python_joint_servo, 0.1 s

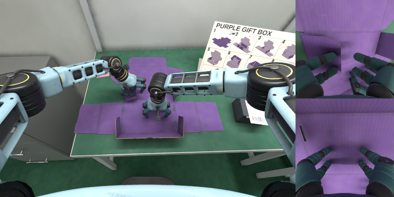R joints 76 17 -110 84 -102 65 161, 442 -40 15, 0 0 -100, -2 100 0, 70, tips 19 -43 129, 19 44 129, -19 43 129, -19 -43 129. L joints 70 22 -97 61 -75 52 -60, 552 50 38, 2 -45 -90, 2 -89 45, 33, tips 18 25 110, 19 -24 109, -19 -24 109, -19 25 110. Torso joints 755. Base. Head 0 57. Camera 122 0 642, 54 0 -84, 0 -100 0
right.servo_j([1.330, 0.295, -1.922, 1.464, -1.779, 1.138, 2.807])
right.gripper.move(0.070)
right.move_thumb(0.019, -0.043, 0.129)
right.move_index(0.019, 0.044, 0.129)
right.move_middle(-0.019, 0.043, 0.129)
right.move_ring(-0.019, -0.043, 0.129)
left.servo_j([1.230, 0.385, -1.701, 1.057, -1.309, 0.909, -1.042])
left.gripper.move(0.033)
left.move_thumb(0.018, 0.025, 0.110)
left.move_index(0.019, -0.024, 0.109)
left.move_middle(-0.019, -0.024, 0.109)
left.move_ring(-0.019, 0.025, 0.110)
torso.move(0.755)
base.move(0.000, 0.000, 0.000)
head.move(0.002, 0.996)

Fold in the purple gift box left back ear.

right.servo_j([1.318, 0.292, -1.929, 1.449, -1.785, 1.125, 2.802])
right.gripper.move(0.073)
right.move_thumb(0.019, -0.043, 0.130)
right.move_index(0.019, 0.047, 0.129)
right.move_middle(-0.019, 0.043, 0.130)
right.move_ring(-0.019, -0.043, 0.130)
left.servo_j([1.307, 0.422, -1.748, 1.112, -1.362, 0.979, -0.965])
left.gripper.move(0.027)
left.move_thumb(0.019, 0.022, 0.109)
left.move_index(0.019, -0.020, 0.109)
left.move_middle(-0.019, -0.020, 0.109)
left.move_ring(-0.019, 0.021, 0.109)
